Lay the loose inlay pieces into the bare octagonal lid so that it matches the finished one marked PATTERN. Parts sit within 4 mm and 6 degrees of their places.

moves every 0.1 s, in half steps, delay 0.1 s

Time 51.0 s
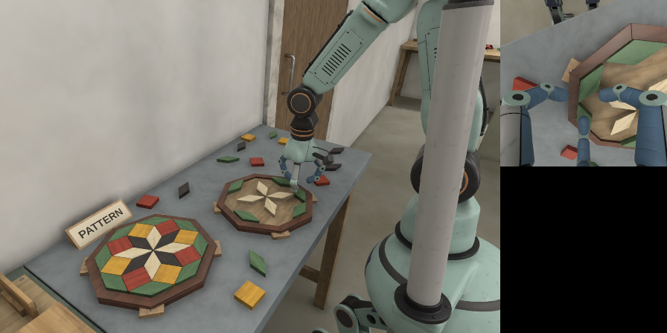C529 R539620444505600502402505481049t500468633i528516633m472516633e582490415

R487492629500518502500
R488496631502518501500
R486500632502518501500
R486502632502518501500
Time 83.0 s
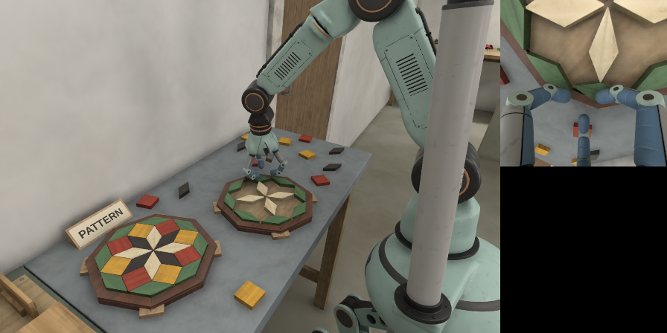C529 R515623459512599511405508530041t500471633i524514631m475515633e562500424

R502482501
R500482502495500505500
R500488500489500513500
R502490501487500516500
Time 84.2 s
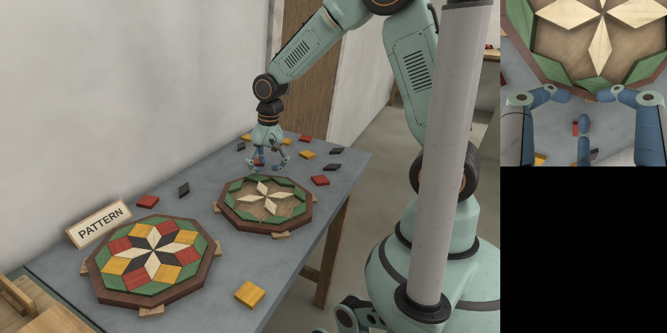C529 R516619458500600499404501530042t500471633i525515633m475515633e569497425

R480516445478500495500
R485510456483500496500
R491504473489500497500
R498502490
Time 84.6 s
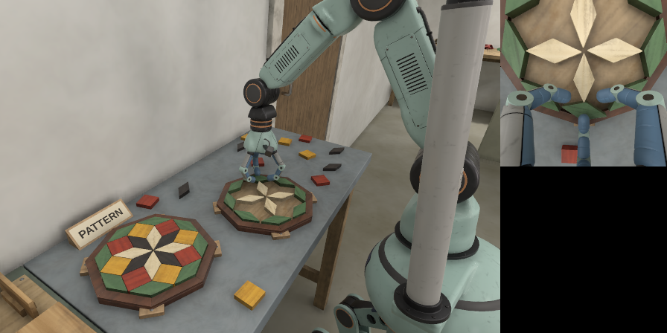C529 R512622447504599484404509528042t500471633i525515633m475515633e563500426

R500502500498500500500
hold
hold
hold
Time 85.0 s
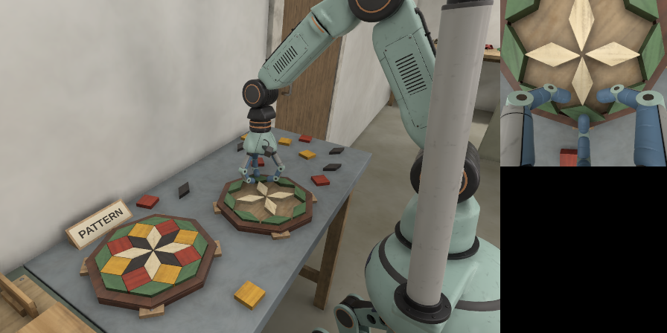C529 R512622447504598483404509528042t500471633i525515633m475515633e563500426

R500502500
R500506500
R500508500
R500508500
Rm499500501
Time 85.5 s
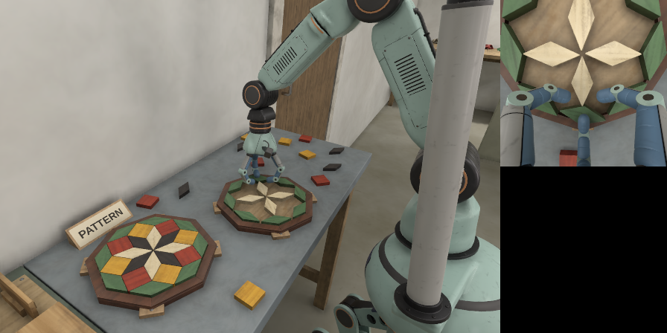C529 R512623447504599484404508528041t500471633i525515633m477514631e563501426

hold
hold
R502492500m498501502
R501482498500500500500m497501503
R500482498509500502500m499500501
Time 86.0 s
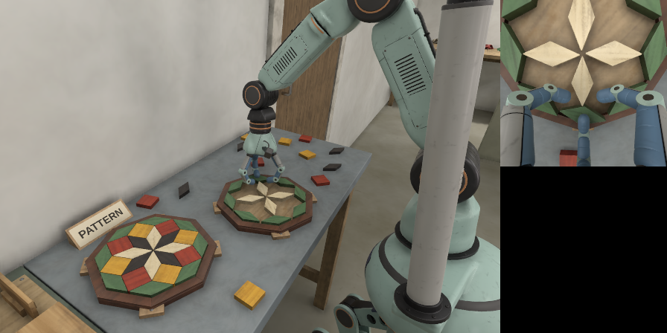C529 R512622447504599484404508528042t500471633i525515633m475514633e564500426

R500488498517500504500
R500490498520500505500m501500499
R501492498517500504500
R500496498511500503500
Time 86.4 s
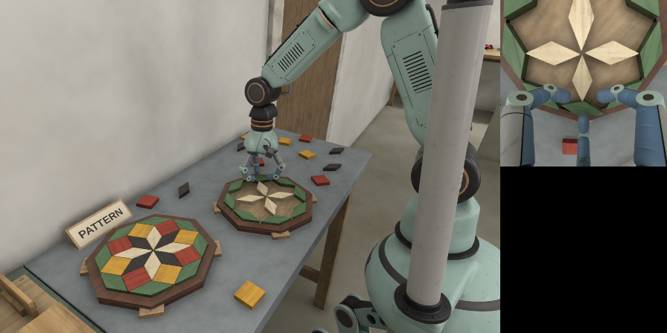C529 R512620447501600494404503529042t500471633i525515633m475514633e567497422

R500498498506500500500
R500500500
hold
hold
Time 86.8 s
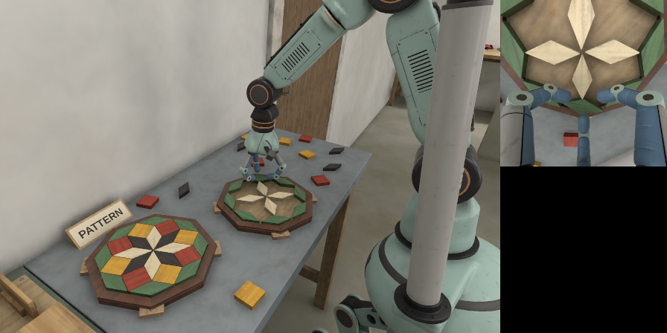C529 R512619447500600500404501529042t500471633i525515633m475515633e568496420

hold
R499508513510512508500t500497500i503501499m497501500
R498514523518524514500
R498514523519526516500t500497500i502501500
